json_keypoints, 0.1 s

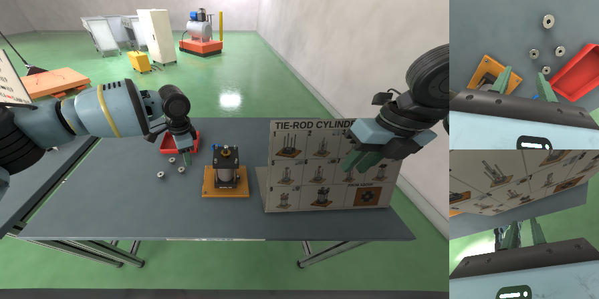R 417 -309 220, 0 1 -100, -7 -100 -1, 26. L 549 139 108, -1 3 -100, 90 43 0, 51. Base. Head 0 45. Camera 191 0 502, 71 0 -71, 0 -100 0
{"right": {"points": [416.5, -310.4, 339.7, 418.3, -286.7, 219.9, 415.3, -332.2, 219.6]}, "left": {"points": [549.8, 136.1, 227.6, 580.8, 154.9, 107.8, 516.5, 124.1, 107.5]}, "base": [0.0, 0.0, 0.000], "head": [0.005, 0.786]}

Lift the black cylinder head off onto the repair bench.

{"right": {"points": [416.3, -310.7, 339.7, 418.2, -286.9, 219.9, 415.2, -332.5, 219.5]}, "left": {"points": [540.1, 100.9, 267.6, 594.1, 116.6, 147.8, 485.5, 92.3, 147.4]}, "base": [0.1, -0.1, 0.000]}
